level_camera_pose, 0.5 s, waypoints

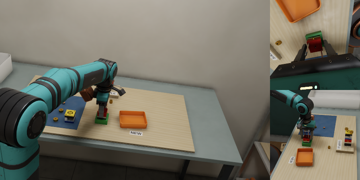R -53 763 992, 0 100 0, -7 0 -100, 56. Camera 1652, 7 53 84, 99 -13 0
R487691498500600500493500400056

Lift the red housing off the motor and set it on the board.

R487691498500600500493500400032
